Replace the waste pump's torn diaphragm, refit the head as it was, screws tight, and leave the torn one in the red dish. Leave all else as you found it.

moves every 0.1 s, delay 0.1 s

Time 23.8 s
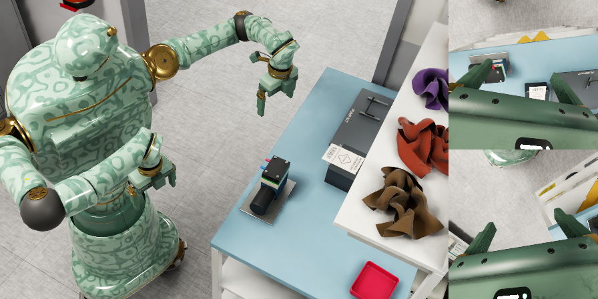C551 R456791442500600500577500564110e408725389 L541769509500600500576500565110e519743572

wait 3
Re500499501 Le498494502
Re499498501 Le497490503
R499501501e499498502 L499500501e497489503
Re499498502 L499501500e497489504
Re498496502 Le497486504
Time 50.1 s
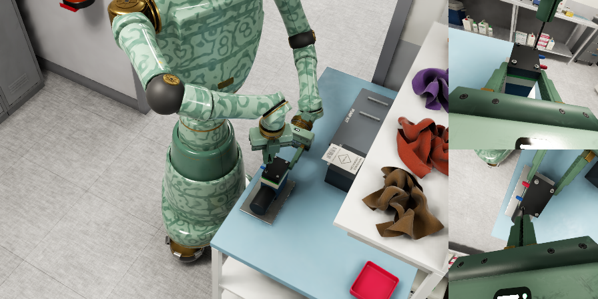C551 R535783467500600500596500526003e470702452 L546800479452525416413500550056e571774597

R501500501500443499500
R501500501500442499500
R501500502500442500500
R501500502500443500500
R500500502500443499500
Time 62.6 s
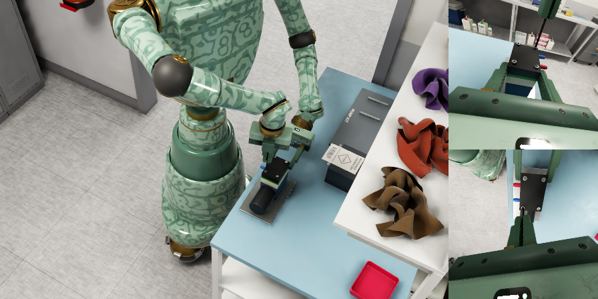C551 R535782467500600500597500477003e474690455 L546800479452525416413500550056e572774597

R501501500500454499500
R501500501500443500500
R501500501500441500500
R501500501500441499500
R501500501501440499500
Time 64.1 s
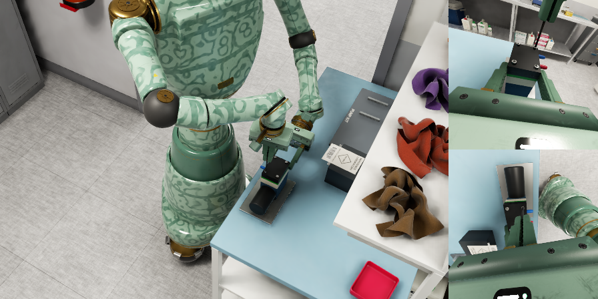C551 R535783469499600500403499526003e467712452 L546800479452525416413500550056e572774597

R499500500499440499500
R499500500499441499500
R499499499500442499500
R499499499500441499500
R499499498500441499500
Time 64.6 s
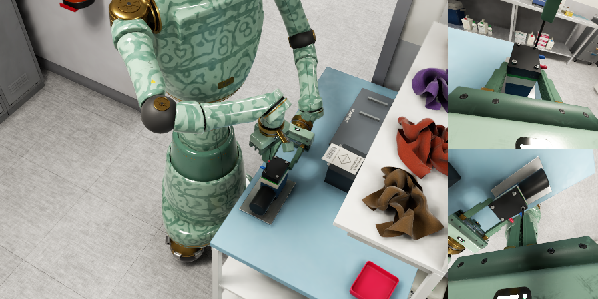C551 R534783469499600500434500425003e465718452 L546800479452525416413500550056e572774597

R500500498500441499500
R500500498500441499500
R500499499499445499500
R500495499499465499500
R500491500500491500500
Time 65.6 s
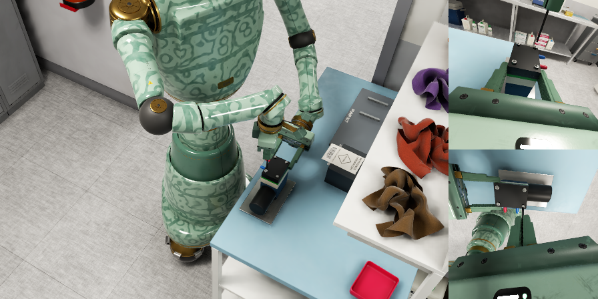C551 R534779468500600500468500405003e464719452 L546800479452525416413500550056e572774597

R501500502500559501500
R501499501500558500500
R501499501500559500500
R501499501501559500500
R502499500501559500500
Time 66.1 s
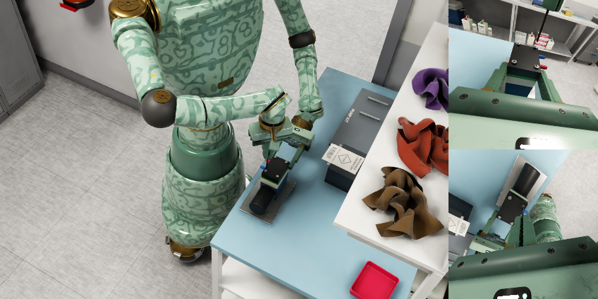C551 R535779469500600500401500485003e466712451 L546800479452525416413500550056e572774597

R502499499500559501500
R501499500500559501500
R501499500500560500500e505482501
R500499499500560500500
R500499498500559501500
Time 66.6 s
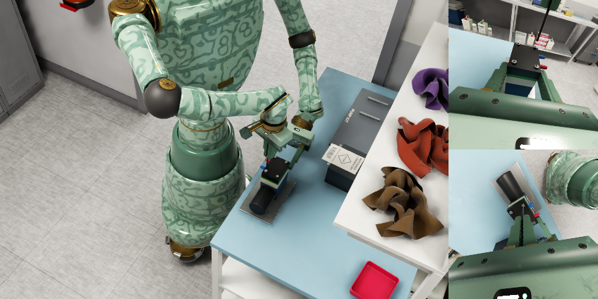C551 R536779468500600500443500582003e468704452 L546800479452525416413500550056e572774597

R500499498501559501500
R500499499500559500500
R499499499500560500500
R499499499500559500500
R499499499500559500500
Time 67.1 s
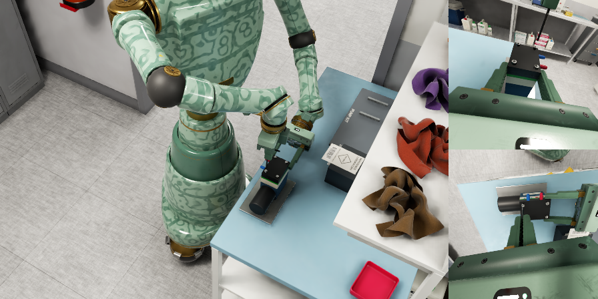C551 R535779467500600500548500588003e471696453 L546800479451525416413500550056e572774597

R498500500500558500500
R498500500500559501500e507482506
R498500500500559501500
R499499500500555500500
R499500500500535500500
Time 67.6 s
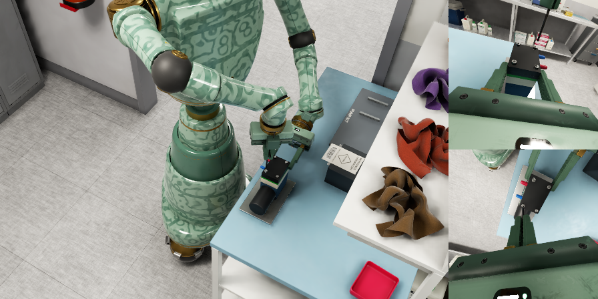C551 R535779467500600500600500497003e474687456 L546800479451525416413500550056e571774597

R499499500500513500500
hold
hold
R500505500500502500500
R500510501500504500500
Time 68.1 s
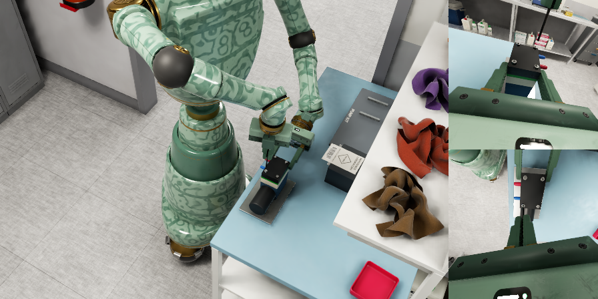C551 R535779467500600500597500476003e475685457 L546800479451525416413500550056e571774597

R500510501
R500508500
hold
hold
hold
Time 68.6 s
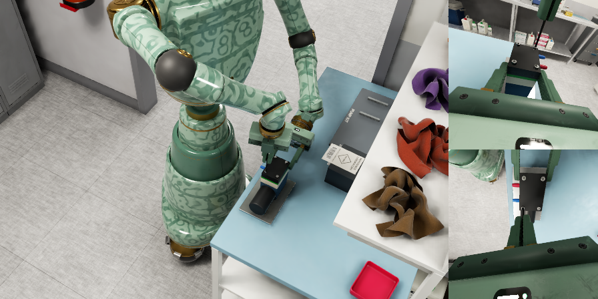C551 R535783467500600500596500473003e476687457 L546800479451525416413500550056e571774597

R500501501500477500500
R501500501500454499500
R501500501501444499500
R501500501501443500500e495515495
R501500501500444500500
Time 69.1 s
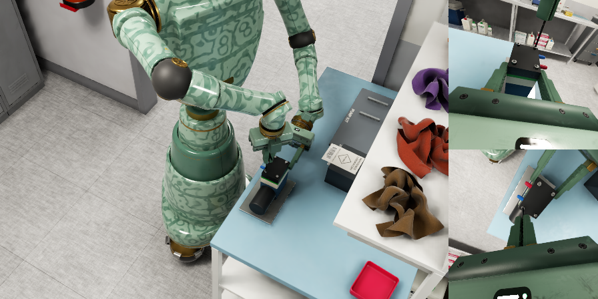C551 R535783467500600500593500537003e474692455 L546800479451525416413500550056e571774597

R501500501500444500500
R501500501501444499500
R501500501500445499500
R500500502500445499500
R500500502500444500500
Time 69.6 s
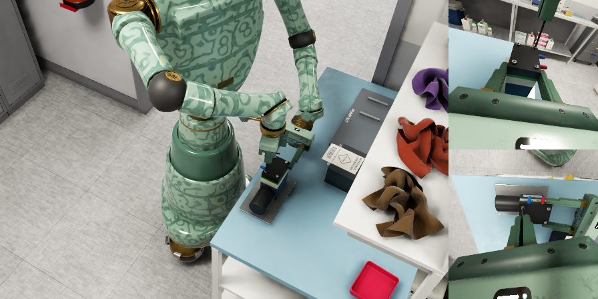C551 R535783468500600500515500599003e471700453 L546800479451525416413500550056e572774597

R500500501500444500500
R500500501500444499500
R499499501500445499500
R499499501500444499500
R499500501499444499500e497509499
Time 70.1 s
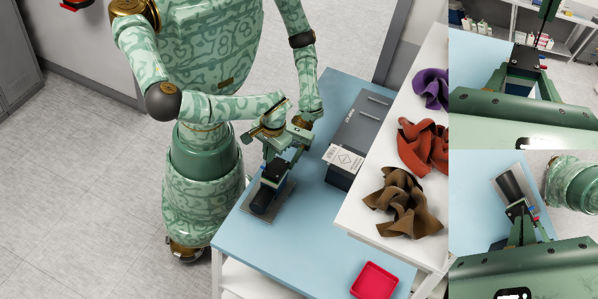C551 R535783468500600500422500563003e468707452 L546800479451525416413500550056e572774597

R499500500499444499500
R499499500500444499500
R499499499500445499500
R499500499499445499500
R499500499499444500500
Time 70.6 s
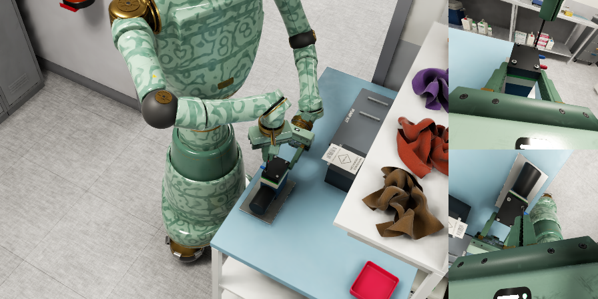C551 R534783469500600501406500465003e466713451 L546800479451525416413500550056e572774597

R499499499499444500500
R499500499500444499500
R500500498500444499500
R500500498500444499500
R500499499499444499500
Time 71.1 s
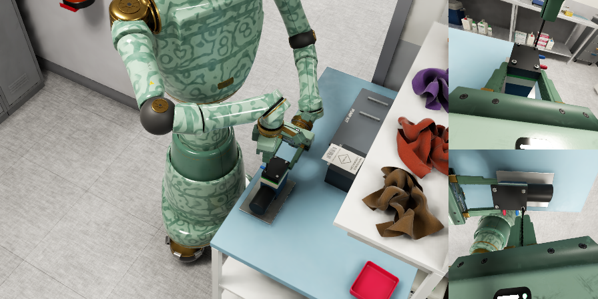C551 R534783468500600501484501401003e464719452 L546800479452525416413500550056e572774597

R500498499499448499500
R501495499499468500500
R501491500500492500500
R501491502500522500500
R501494503500545500500
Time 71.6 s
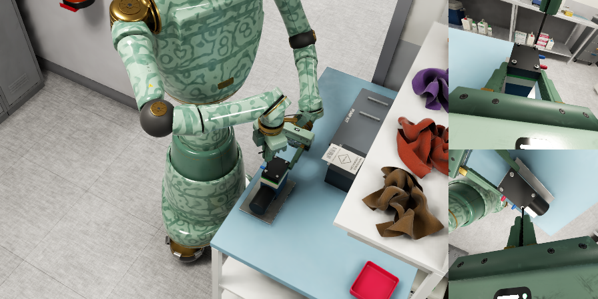C551 R534780468500600500537500407003e464721452 L546800479451525416413500550056e572774597

R503498504501556500500
R505499505501557500500
R507499505500558501500
R508499506500558501500
R509499506500557500500
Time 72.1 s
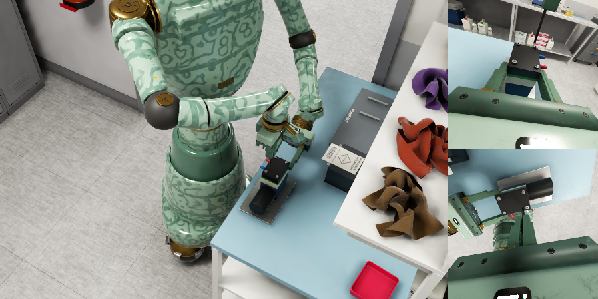C551 R537779470500600500439500420003e467715452 L546800479451525416413500550056e572774597

R511500507500559500500e515484505
R512500507500559500500
R512499507500558500500
R511499506500557500500
R512499506501558500500
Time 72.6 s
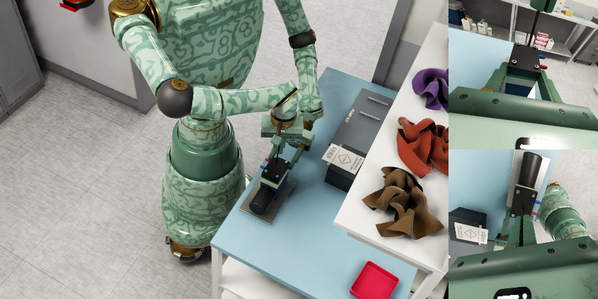C551 R543779473500600500401500517003e475707455 L546800479451525416413500550056e572774597

R512499506501558500500
R511499505500558500500
R509500504500558501500
R508500503500557501500e514484510
R507500503500558500500
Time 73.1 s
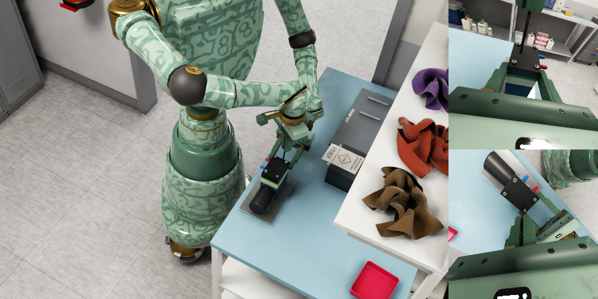C551 R549779475500600500468500595003e483701459 L546800479451525416413500550056e572774597

R505499502500557500500
R503499502500557500500
R502499501500559500500
R500500500500558501500e509482510
R498500500500558501500
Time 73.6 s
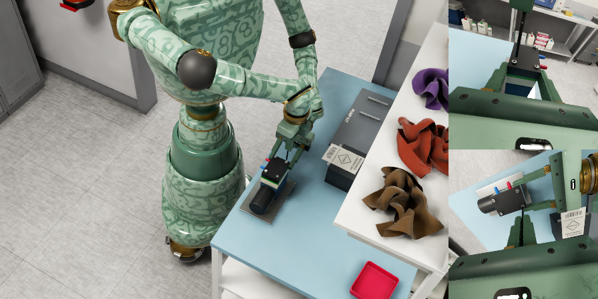C551 R551779476500600500569500573003e488693463 L546800479451525416413500550056e572774597

R498499499500558500500e502491503
R498499499500553500500e498501498
R499500499500533500500
R500500500500512500500
R500499501
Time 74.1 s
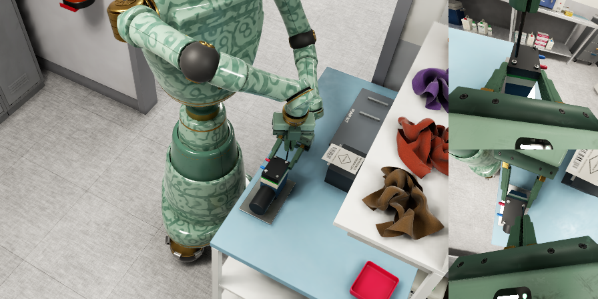C551 R551779475500600500600500498003e489688465 L546800479451525416413500550056e572774597

hold
R500500500
R500503499500495500500
R501506499500492500500
R501507500500494500500
R500507501500494500500
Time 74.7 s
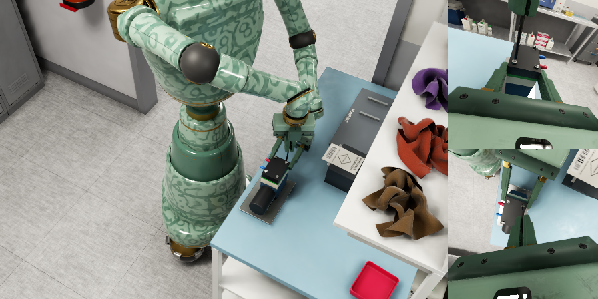C551 R551780475500600500600500503003e489690465 L546800479451525416413500550056e572774597

R500504501500476499500
R501502501500456499500
R501501501500446500500
R502500501501444500500
R501500501501445499500
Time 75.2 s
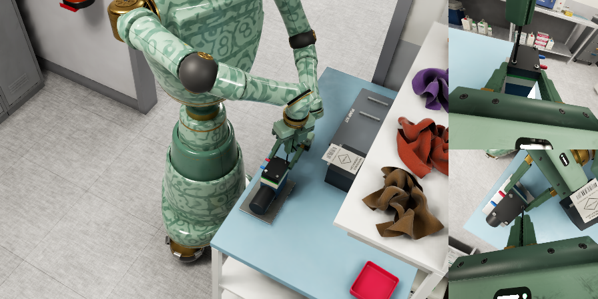C551 R551782476500600499583501556003e488696463 L546800479451525416413500550056e572774597

R501500501500445499500
R501500502500445499500
R501500501500445499500
R500499501500445499500
R500499501500444499500e496510498
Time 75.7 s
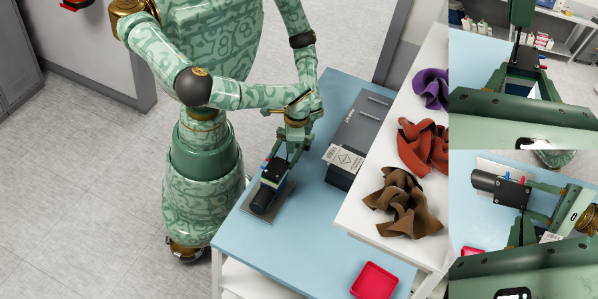C551 R552782476500600500495500600003e486705461 L546800479451525416414500550056e572774597

R500499501500445499500
R499500501499445499500
R499500501499445499500
R499500500500445499500
R499499500500445499500
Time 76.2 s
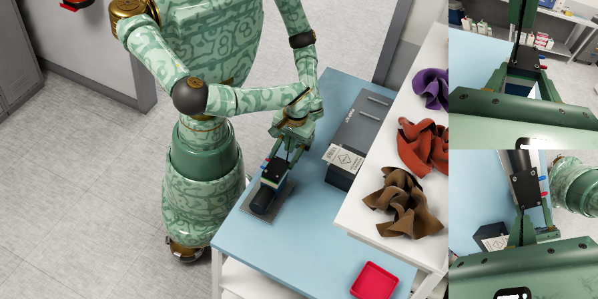C551 R551782477500600500411500546003e483711460 L546800479451525416414500550056e572774597

R499499499499445499500
R499499499499445499500
R499500499499444499500
R499500498499444499500
R500500498500445499500
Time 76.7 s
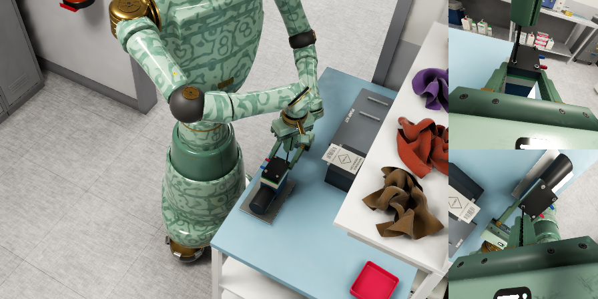C551 R550782477499600500415500447003e481718460 L546800479451525416414500550056e572774597

R500499498500444499500
R500499498499445498500
R500499498499444498500
R501499498499449499500
R501495499499468499500
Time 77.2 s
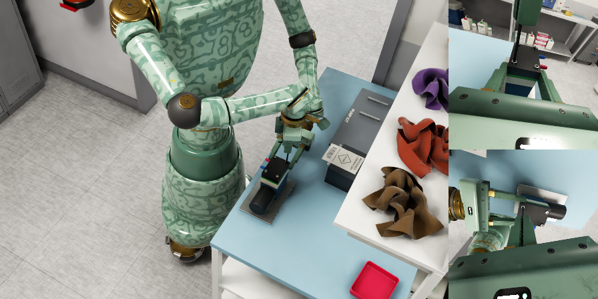C551 R550782476500600501502501400003e480724461 L546800479451525416414500550056e572774597

R501491499499492499500
R500491501500523500500
R499494502501547500500e502483496
R500497503501557500500
R500499502500558501500
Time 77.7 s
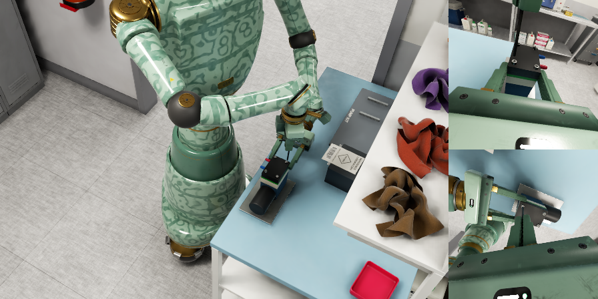C551 R550779476500600500495500400003e480720460 L546800479451525416413500550056e572774597

R501499502500559501500
R501499501500559500500
R501499502501559500500
R501499501501560500500
R501499501500560501500
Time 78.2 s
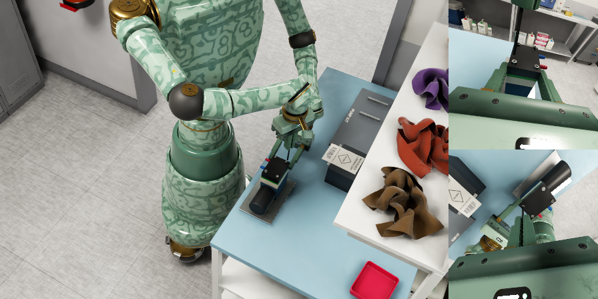C551 R551779477500600500409500458003e482713459 L546800479451525416413500550056e572774597

R501499501500559501500
R502499500500559501500
R501499499500560500500
R501499499500558500500e504482502
R501499499500558500500
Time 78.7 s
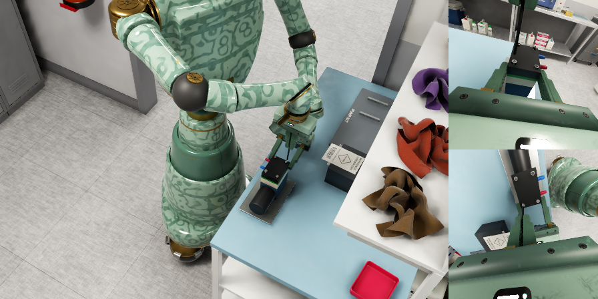C551 R552778477500600500423500564003e484706460 L546800479452525416413500550056e572774597

R501499499500559501500
R500499498500560501500
R499499499500560500500
R499499500500558500500
R499499499500559500500e505482506
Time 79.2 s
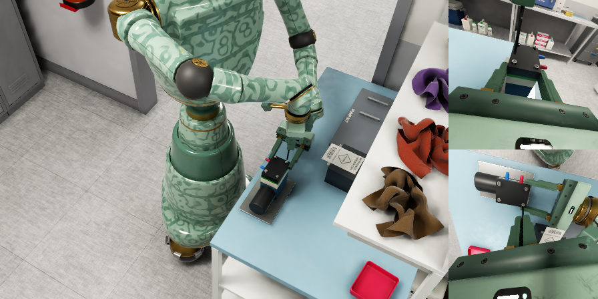C551 R552778476500600500522500598003e486697462 L546800479451525416413500550056e572774597

R499499499500560500500
R498500500500558500500
R498500499500558500500
R498499499500559501500e502489505
R498499500500556501500
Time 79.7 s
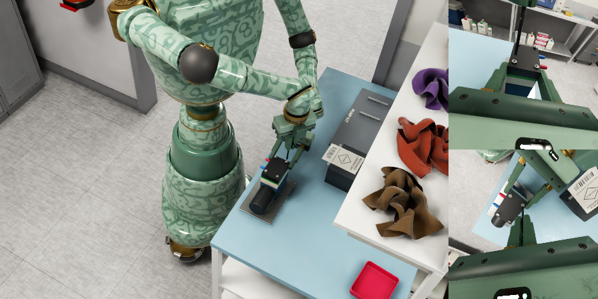C551 R551778475500600500597500525003e489688465 L546800479451525416413500550056e572774597

R499500501500535500500
R499500501
R500499500500502500500
hold
hold
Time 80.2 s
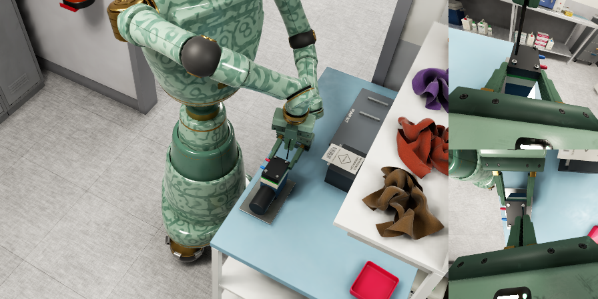C551 R551778475500600500596500471003e490686467 L546800479451525416413500550056e572774597

R499505500500508500500
R499510500500514500500
R499510501500511500500
R500508501500500500500
R500504500500477499500
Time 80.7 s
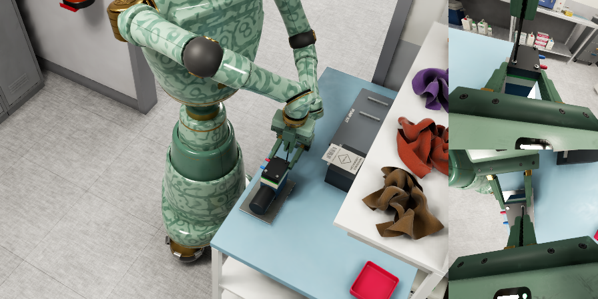C551 R551781475500600500591500458003e491687468 L546800479451525416413500550056e572774597

R501502500500456499500
R501500500500446499500
R502500501500443500500
R502500501501443500500
R501500501501443500500e494515494
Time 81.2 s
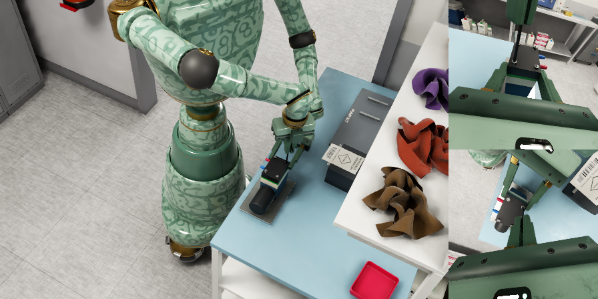C551 R551782475500600500595500531003e489694464 L546800479451525416414500550056e572774597

R501500501501445499500
R501500501500444499500
R501499501500443499500
R500499501500444499500
R500500501500444499500
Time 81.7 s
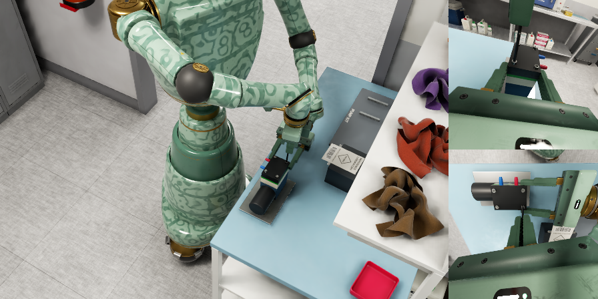C551 R552782476500600500519500598003e486702461 L546800479451525416414500550056e572774597

R500500501500444499500e496510498
R500500501499444499500
R499499501499444499500
R499499501499443499500
R499500500499444499500
